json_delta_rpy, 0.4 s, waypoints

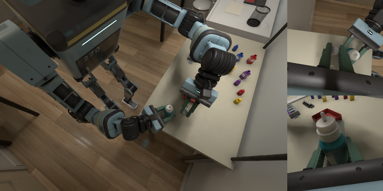R 521 5 841, 33 88 -34, 94 -35 0, 45. L 583 4 948, 4 -56 -83, -100 -8 0, 17. Base. Camera 596 -216 1442, -33 31 -89, 76 65 -6

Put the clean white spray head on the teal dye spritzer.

{"right": {"position": {"x": -1.3, "y": -0.2, "z": -9.7}, "rotation": {"roll": -0.9, "pitch": 0.4, "yaw": 0.2}, "grip": 0.31}, "left": {"position": {"x": -60.2, "y": -6.1, "z": 5.8}, "rotation": {"roll": 0.0, "pitch": 0.5, "yaw": -4.7}, "grip": 0.07}, "base": {"forward": -0.2, "left": 0.1, "turn_left": 0.0}}
